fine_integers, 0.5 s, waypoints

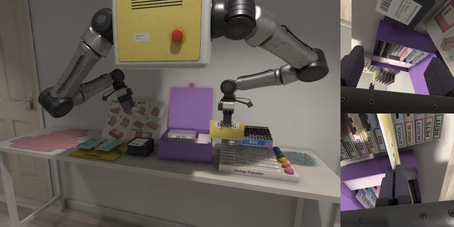R 329 -225 1016, 0 0 -100, -100 -1 0, 1. L 290 291 1073, 9 -38 -92, 97 24 0, 94. Base. Camera -679 -203 1253, 95 26 -20, 26 -96 0
32950,-22475,101617,-22344,22075,53,120,29003,29110,107321,17318,22083,-3535,9361,0,0,0

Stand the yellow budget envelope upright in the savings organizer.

34262,-34710,100120,-22025,22412,71,4,29002,29113,107329,17327,22094,-3524,9361,-4,11,-1
